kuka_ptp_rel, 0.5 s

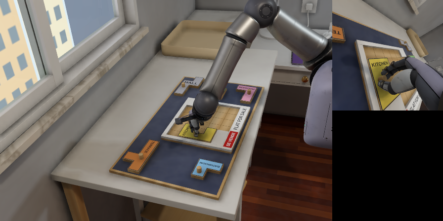R joints 134 -8 34 106 -72 -62 144, 462 -37 50, 2 -2 -100, 49 -87 2, 12, tips 13 29 104, 20 53 105, 6 53 105, -8 32 52. Torso joints 749. Base. Camera 152 914 786, 33 -77 -54, -93 -35 -7

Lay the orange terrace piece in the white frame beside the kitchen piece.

PTP_REL {A1 -2.00, A2 -0.63, A3 3.29, A4 -10.27, A5 1.82, A6 -3.72, A7 -10.54}
GRIP(29.6)
SET_thumb({thumb_x -0.1, thumb_y -9.4, thumb_z 0.0})
SET_index({index_x 0.0, index_y 6.3, index_z 0.0})
SET_middle({middle_x 0.0, middle_y 6.5, middle_z 0.0})
SET_ring({ring_x 0.0, ring_y 1.1, ring_z 3.4})
SET_torso({t1 -0.9})
